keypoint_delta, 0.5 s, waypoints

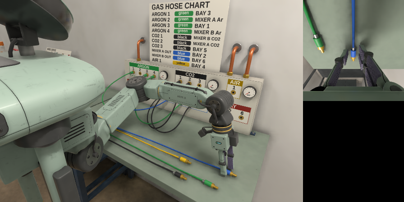R 263 491 514, 18 98 -13, 59 0 80, 30. Base. Camera 519, 0 41 91, 100 1 0

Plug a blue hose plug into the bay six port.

R499506501519500522484501475
